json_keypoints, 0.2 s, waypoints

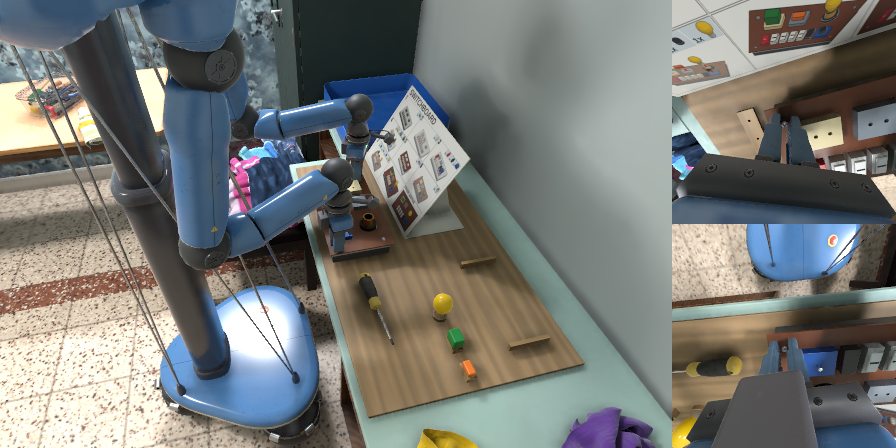R 303 -125 864, 0 0 -100, -8 100 0, 13. L 431 139 866, 0 0 -100, -46 -89 0, 13. Base. Camera 111 -872 1681, 18 70 -69, 97 -24 0
{"right": {"points": [302.5, -125.3, 984.2, 303.9, -141.7, 864.2, 301.3, -108.6, 864.2]}, "left": {"points": [430.8, 139.2, 985.6, 423.5, 124.8, 865.5, 438.8, 154.0, 865.6]}, "base": [0.0, 0.0, 0.000]}

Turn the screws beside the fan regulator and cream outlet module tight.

{"right": {"points": [302.6, -125.3, 985.1, 303.8, -139.2, 865.1, 301.6, -111.1, 865.1]}, "left": {"points": [431.2, 139.3, 985.5, 424.8, 127.0, 865.4, 437.7, 151.9, 865.5]}, "base": [-0.1, 0.0, 0.000]}
